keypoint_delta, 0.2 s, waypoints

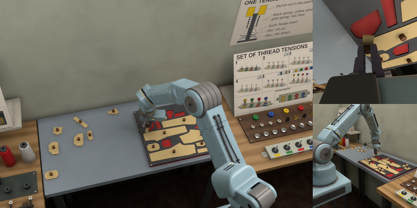R 22 1282 917, 0 100 1, 100 0 1, 10. Base. Camera 1343, 4 78 63, 100 -5 0

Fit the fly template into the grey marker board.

R555500537512500509491500494
